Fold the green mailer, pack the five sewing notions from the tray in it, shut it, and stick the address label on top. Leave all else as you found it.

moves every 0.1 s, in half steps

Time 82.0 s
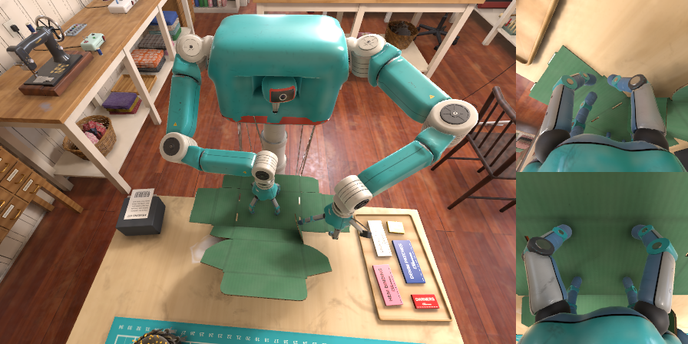C554 R502690356501600500566499425106t500441623i559500623m500560623r441500623e432642377 L553681326496600500494500400026t500520623i520500623m500480623r401500605e613604361

Rr501500500 L462514475r498500498
Ri494500501 L483506488r501500501
L497500497r503500503
Lr505500504
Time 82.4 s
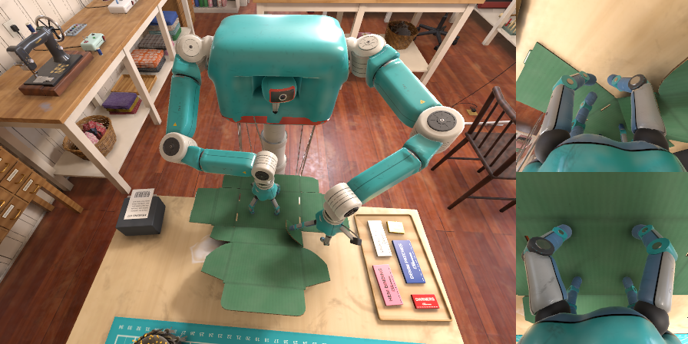C554 R502690356501600500566499425106t500441623i559500623m500560623r441500623e432642377 L548683323496600500493500400026t500520623i520500623m500480623r400500604e607606359

Ri495500501
Lr505500504
Rr501500501
L501498498r499500499
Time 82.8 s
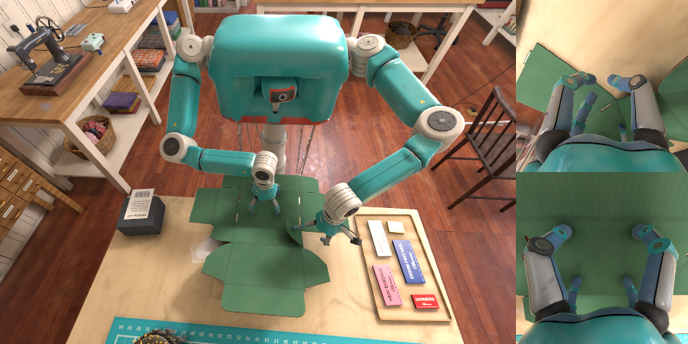C554 R501690356501600500566499425106t500441623i559500623m500560623r441500623e432642377 L548683323496600500493500400026t500520623i520500623m500480623r405500609e607606360

Lr496500497
Lr495500496
Rr500500501 Lr495500496
Lr496500496
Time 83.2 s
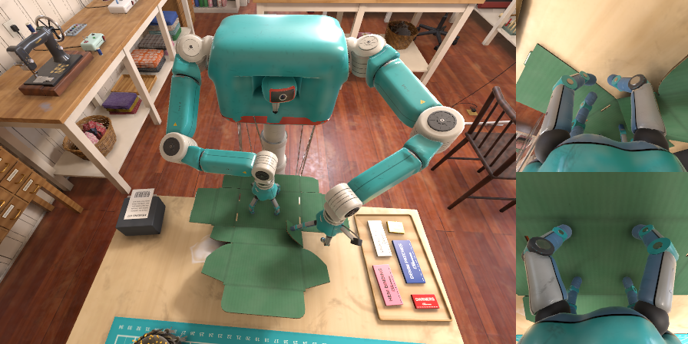C554 R501690356501600500566499425106t500441623i559500623m500560623r441500623e432642377 L548683323496600500493500400026t500520623i520500623m500480623r400500605e607606359

R494512500t500505501i493500501m500495501r505500501 L506496502r499500499
R494504500t500510501m500493501r507500501 L534486513r503500502
R493496502501500503500i485500501m500485501r515500501 L564478522r502500502
R493486502t500522499i464500497m500465497r535500497 L585482523r501500501
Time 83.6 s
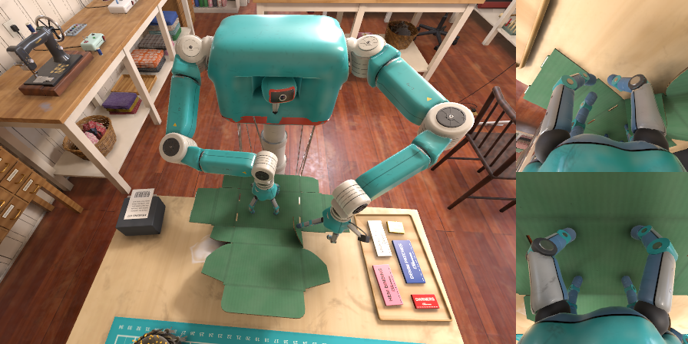C554 R501690356501600500566499425098t500446623i558500623m500557623r443500623e432642377 L553682325496600500493500400026t500520623i520500623m500480623r401500606e614604362

R495478503t500533493i449500485m500449485r551500485 L591490523r498500497
R497482501499500502500t500535489i453500480m500453480r547500480 L589488543
Rt500488501i519500502m500519502r481500502 L583486570502500501500
Rt500475505r464500509 L563502593503500505500
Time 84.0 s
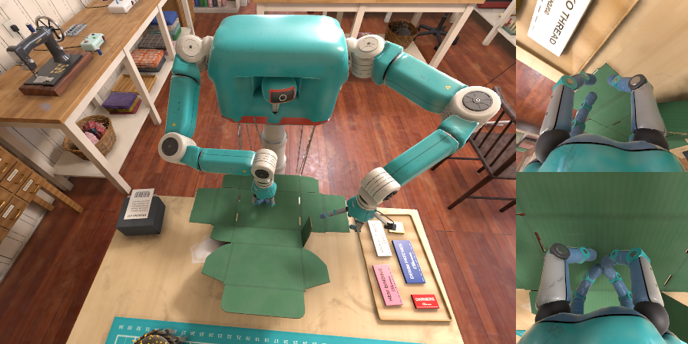C554 R500687356499600500566501425014t500481617i508500611m500508611r492500611e432641377 L572679332496600500493499400026t500520623i520500623m500480623r403500607e631599373

R500496500 L540520605501500509500
R499496485 L524534608501500509500
R500496466i507500500 L516542608501498511500r496500496e541510551
R501496458 L513548605501494515500e540510553
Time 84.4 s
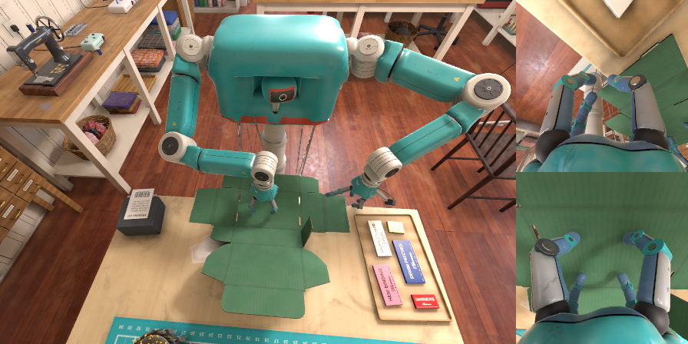C554 R500687352499600500566501425081t500452623i546500623m500547623r453500623e432639376 L580686357489599500494499400026t500520623i520500623m500480623r403500608e643600386

R502498461 L510552600500488519500r497500497
R503502465m500501500 L506562592499478523500r499500499
R501504471 L500566586500472527500
R499510483 L489564582500470527500
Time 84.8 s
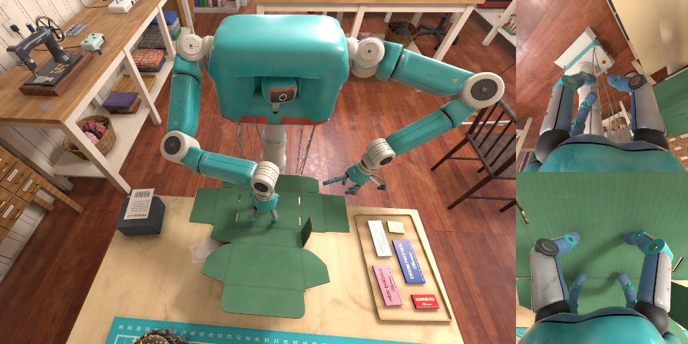C554 R501688344499600500566501425082t500452623i547500623m500548623r452500623e435637374 L581700377473596497508499400026t500520623i520500623m500480623r401500606e651607398

R500514494 L477558581499472523500
L454544573500476515500
L433530560498480506500
R497502501 L425518545498480499500e473594512
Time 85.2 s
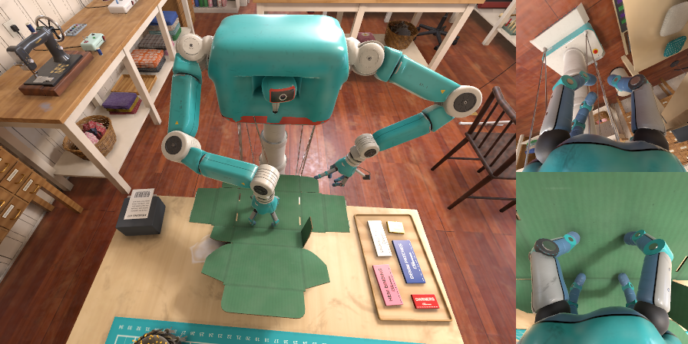C554 R501690343500600500566500425082t500452623i547500623m500547623r452500623e436638374 L572710392464593490526500404026t500520623i520500623m500480623r401500606e652623408

Ri501500500 L426508535501480498500
Rm500501500 L435502528500482500500
L443502522500484500500e466578527
L448500517500486500500e466588569
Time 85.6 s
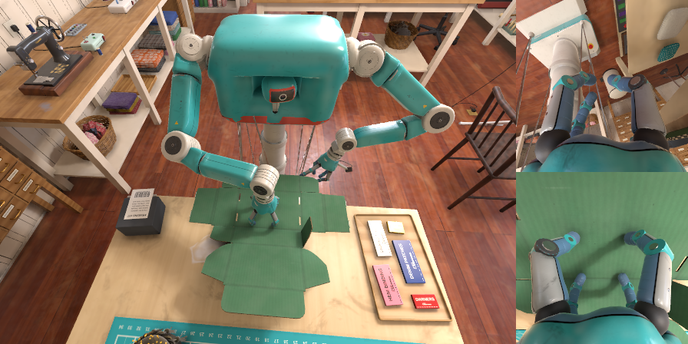C554 R501690343500600500566500425082t500452623i547500623m500547623r452500623e435638375 L557712398466593485540500408026t500520623i520500623m500480623r401500606e644641411

Rm500502500 L467498511500490500500e476566570
Ri501500501
hold
Rm500501501
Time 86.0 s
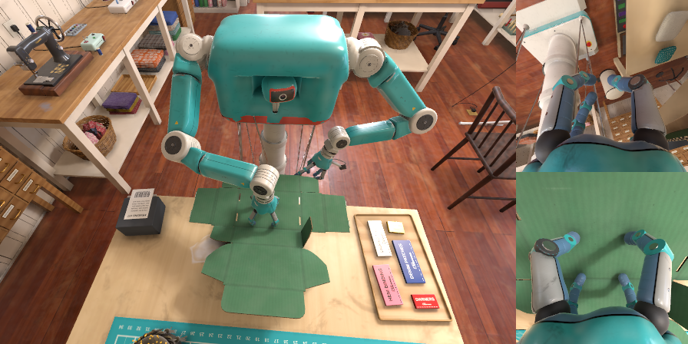C554 R501690343500600500566500425083t500452623i548500623m500548623r452500623e435638375 L554713399467593484544500410026t500520623i520500623m500480623r401500606e641650420

R499502502
R499508502
R499512502i502500500
R499516502
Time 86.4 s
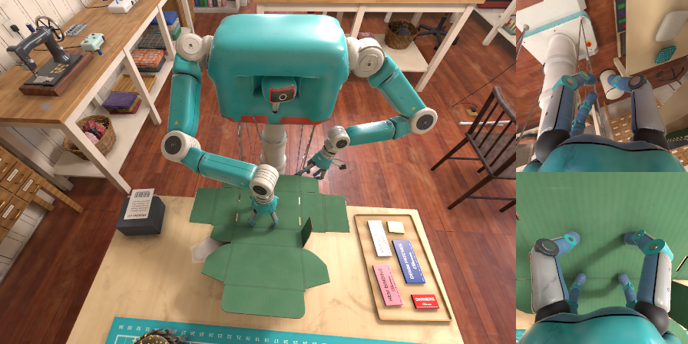C554 R501690343500600500566500425083t500452623i548500623m500548623r452500623e435638375 L554712400467593484544500410026t500520623i520500623m500480623r401500606e641650420

hold
R499516502
hold
hold
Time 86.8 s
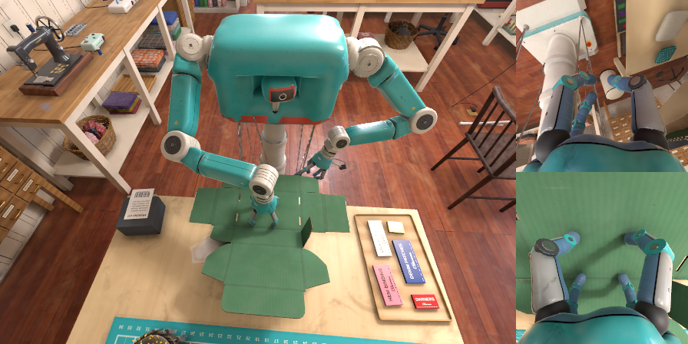C554 R501690343501600499566499425083t500452623i548500623m500548623r452500623e435638375 L554713400467593484544500410026t500520623i520500623m500480623r401500606e641650420

Ri502500501 L484496478
R499518502 L471492459
L474474462501500498500
Rr499500501 L486454479502500494500
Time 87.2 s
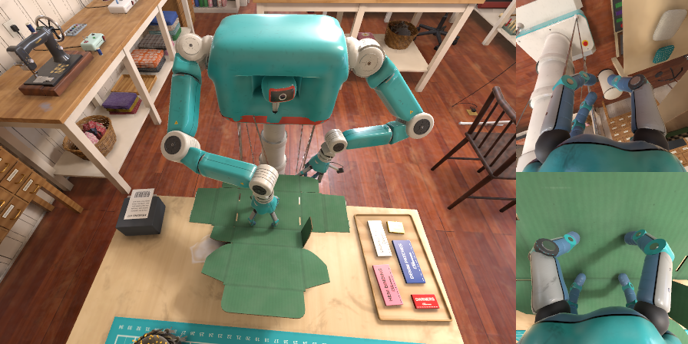C554 R501690343501600499566499425083t500452623i548500623m500548623r452500623e435638375 L549710394467593484544500410026t500520623i520500623m500480623r401500606e637652414

Ri502500502 L495442490505500491500e485494455
L501436490506500487500
L503432484507500483500r498500498
L502430480508500482500
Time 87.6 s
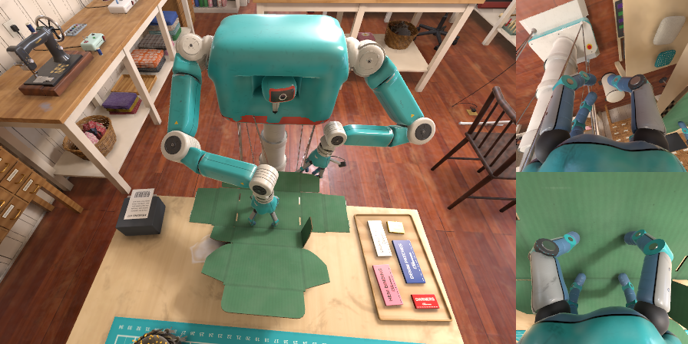C554 R501690343501600500566499425083t500452623i548500623m500548623r452500623e435638375 L549700393474596487544500410026t500520623i520500623m500480623r404500609e634651404

Rm500502500 L501434471508500482500r497500497
L499440462510500482500
L498446453510500480500
L498452447511500478500r495500495e458454415
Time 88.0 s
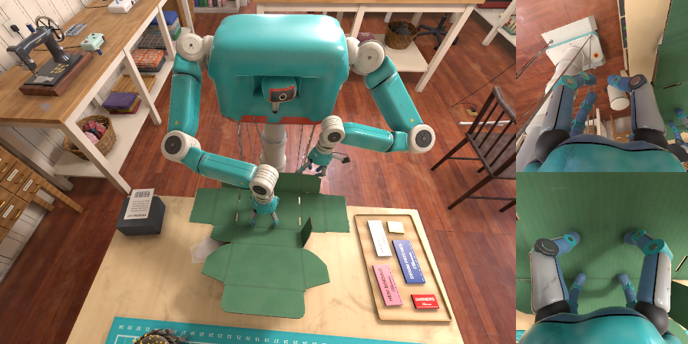C554 R501690343501600500566499425083t500452623i547500623m500548623r452500623e435638375 L550686386490599495544500410026t500520623i520500623m500480623r406500610e625648390

L498460441512498475500e458432407
Ri503500501m500501500 L498468434510498474500e458422413
L496482432510496474500e460424427
Ri504500501 L496494434511496478500e457434442
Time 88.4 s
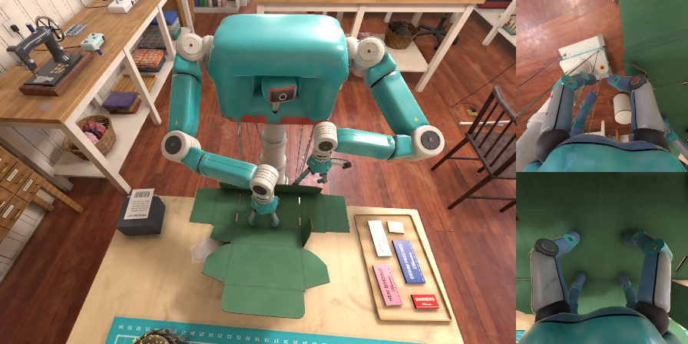C554 R501690343501600500566500425083t500452623i547500623m500548623r452500623e435638375 L549680376506600502542500409026t500520623i520500623m500480623r405500610e616632372

L497498455507496485500e475460467
Le491486489
hold
L502500494
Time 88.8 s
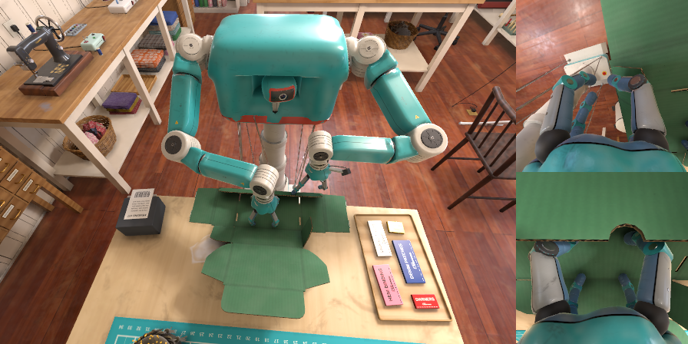C554 R501690343501600500566500425083t500452623i547500623m500548623r452500623e435638375 L549680369514599507543500410026t500520623i520500623m500480623r403500608e613627368

L505502497499498502500
L523506520493500515500
Ri505500501 L545508544489504528500
Rm500500501 L558514554490506524500r498500498
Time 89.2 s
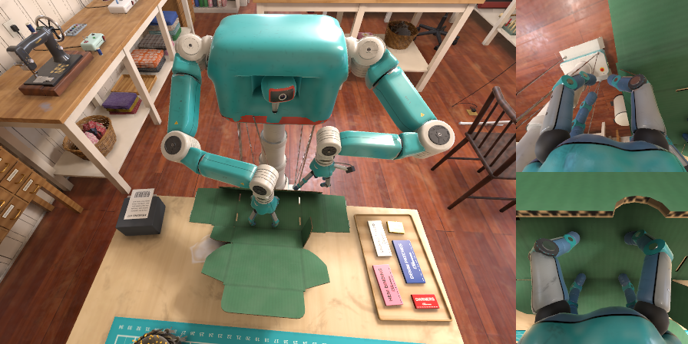C554 R501690343501600500566500425083t500452623i548500623m500549623r452500623e435638375 L553681374504600502541500409026t500520623i520500623m500480623r401500606e623628374

L561518547495508515500
L561518534498510508500
L564516522499510504500r500500499
L559510506501510503500
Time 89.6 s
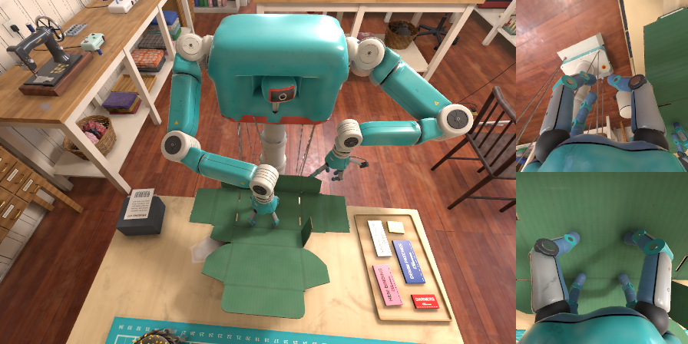C554 R501690343501600500566499425083t500452623i548500623m500548623r452500623e435638375 L567685382497600498534499406026t500520623i520500623m500480623r400500605e640625388

L548502486502512501500
L526492458500516500500r497500497
Ri505500501m500499500 L505484439500518500500e490474478
L486484433500522500500r496500496e480484464
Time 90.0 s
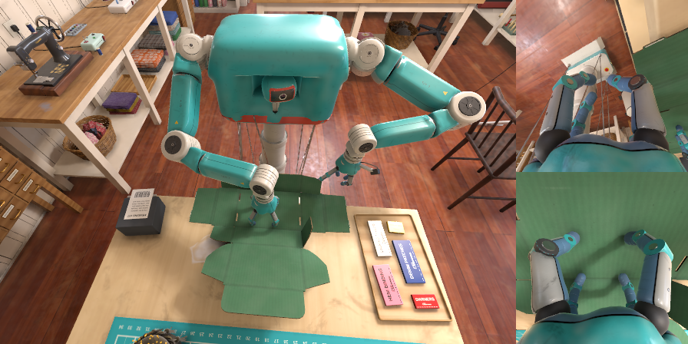C554 R501690343501600499566499425083t500452623i548500623m500548623r452500623e435638375 L573684375496600499523500403026t500520623i520500623m500480623r402500607e644618390

L474488435500526500500r499500498e469496459
Ri506500501 L464488440500528500500r499500499e462500454
L452486451500528500500r501500500
L442486471500524500500r503500502
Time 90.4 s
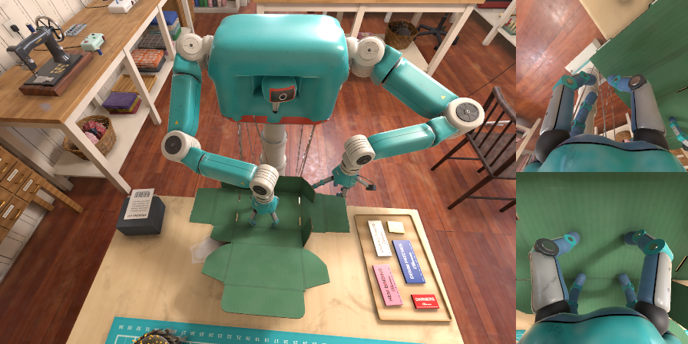C554 R501690343501600500566499425083t500452623i548500623m500548623r452500623e435638375 L566682362496600500502500400026t500520623i520500623m500480623r404500608e636617380

L442488492498520499500r502500501
L462494501
Lr496500497
Rr499500500 L500498500500500500500r493500494
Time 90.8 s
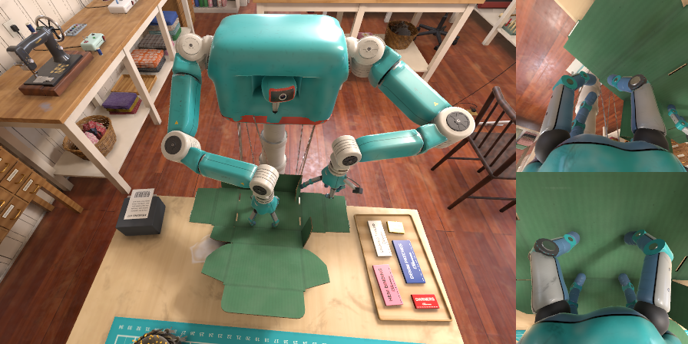C554 R501690343501600500566499425083t500452623i548500623m500548623r452500623e435638375 L557681361497600500494499400026t500520623i520500623m500480623r408500611e629619375

hold
Lr493500494
Rm500498500 L504498499
L536502505501500503500r495500495
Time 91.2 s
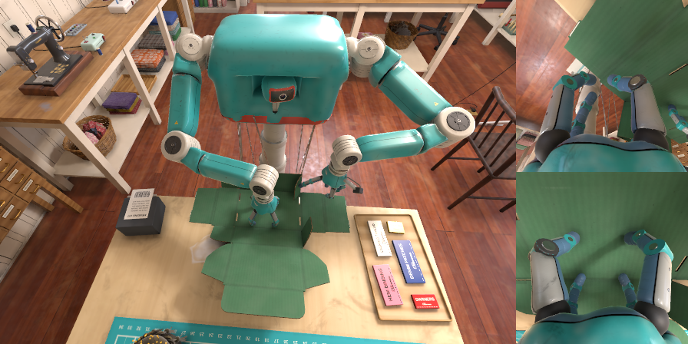C554 R501690343501600500566499425083t500452623i548500623m500548623r452500623e435638375 L558681361497600500493499400026t500520623i520500623m500480623r401500606e630619375

Ri507500501 L569510513501496509500r497500497
L586528527499482523500r501500501
L585544537499468535500r502500502
Rm500498501 L577554543497460541500r503500503
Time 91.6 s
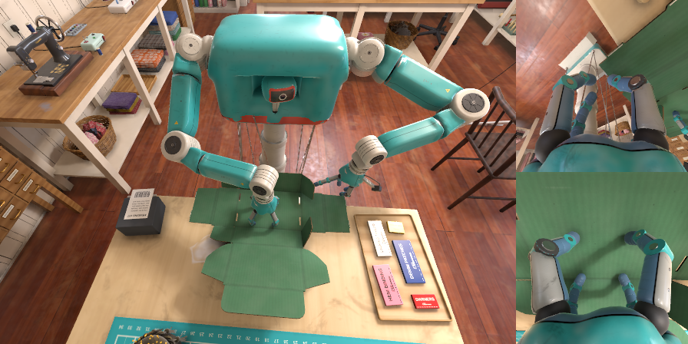C554 R501690343501600500566500425083t500452623i548500623m500548623r452500623e435638375 L574687367482598498506499400026t500520623i520500623m500480623r400500605e647615395

L563560545493456542500
L542564547491452535500
Rr499500501 L521564546492450527500
L503562543493450521500
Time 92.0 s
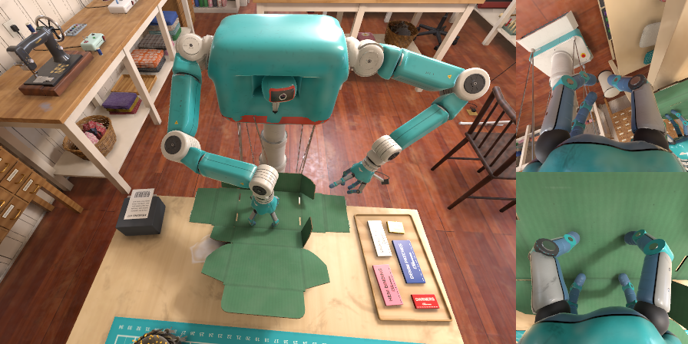C554 R501690343501600500566499425083t500452623i548500623m500548623r452500623e435638375 L583701377461590482539499408026t500520623i520500623m500480623r401500606e657615417

L492558537495452515500
L487550527498456508500
L481542515497458501500e473596586
L469526484498464499500e459600563
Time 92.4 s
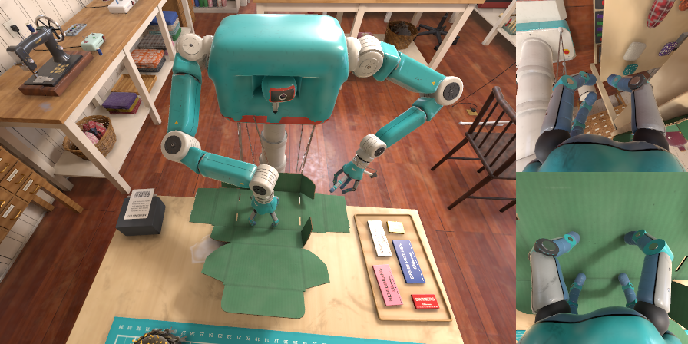C554 R501690343501600500566499425083t500452623i548500623m500548623r452500623e435638375 L581712383463586466568500426026t500520623i520500623m500480623r401500606e654632434

L465508458500474500500e459582518
L475478454503488497500e479536479
L487450467506500495500e502494461
L498432480506510494500e518462451
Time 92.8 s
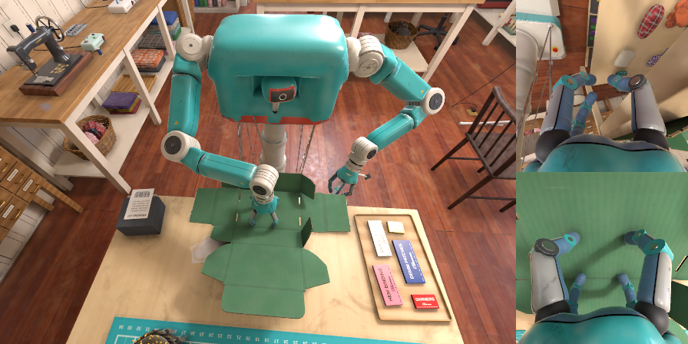C554 R501690343501600500566499425083t500452623i548500623m500548623r452500623e435638375 L576709375469588464576500435026t500520623i520500623m500480623r402500607e649641433

L500422487507520492500r502500501
Rm500498500 L497420491510526488500r503500502
L489422488512528487500r503500502
L479424487512530487500r500500499
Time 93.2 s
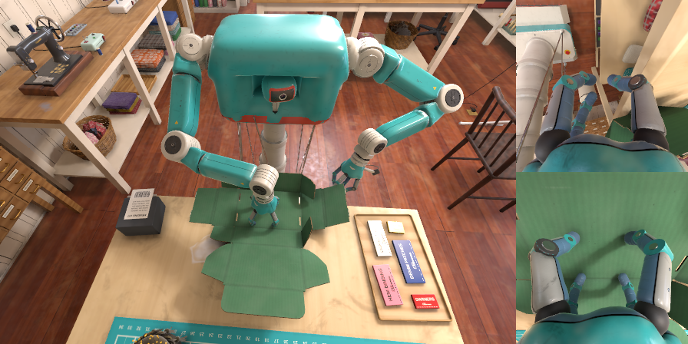C554 R501690343501600500566499425083t500452623i548500623m500548623r452500623e435638375 L575693373471592475564499423026t500520623i520500623m500480623r407500610e653631420

L471426485511532485500r496500497
L457434482510536482500r493500495
L447442481510536482500r494500495
L436454482511534478500r493500493e427512385
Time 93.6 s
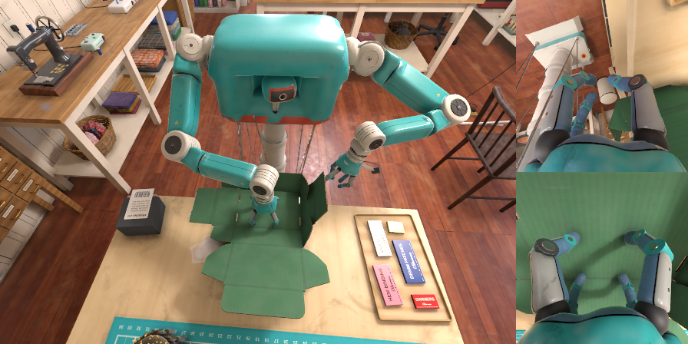C554 R501690343501600500566499425083t500452623i548500623m500548623r452500623e435638375 L568680370477596487545499411026t500520623i520500623m500480623r405500609e645630400

L431464485510530476500r494500494e410502379
L425480485508530475500e397500388
L429492486505528477500
L454498492503518484500r495500496
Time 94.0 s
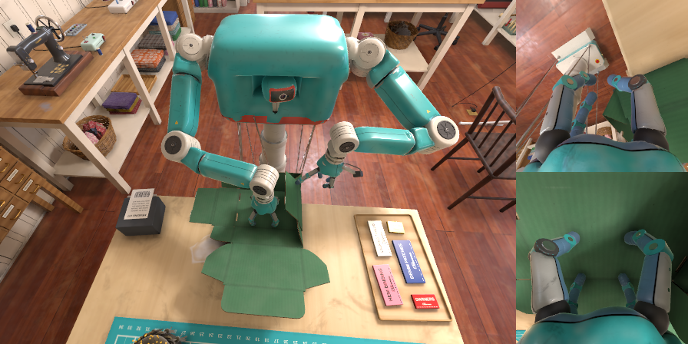C554 R501690343501600500566500425083t500452623i548500623m500548623r452500623e435638375 L553674367492600498524500403026t500520623i520500623m500480623r402500607e625630377

Rm500497501r498500501 L482500496
L496500499r498500498
Ri507500502 Lr502500502
Rm500497500 Lr501500501
